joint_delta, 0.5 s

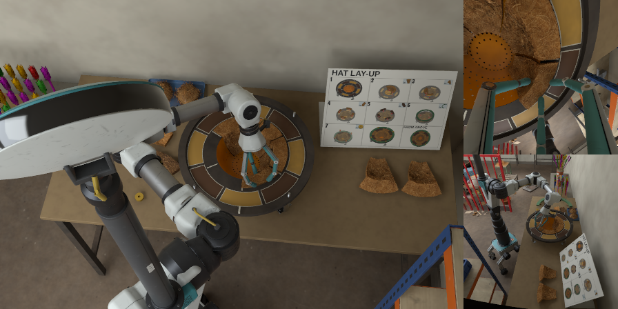R joints 93 -6 97 112 -109 -85 94, 193 -495 121, -37 12 -92, -88 29 38, 46, tips 0 -32 200, 23 16 199, -24 15 199. Torso joints 310. Base. Camera -358 68 1748, 37 -30 -88, -67 -75 -2

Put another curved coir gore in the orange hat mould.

R495503504499504504497508t500496500i504503500m496503500 B500500500
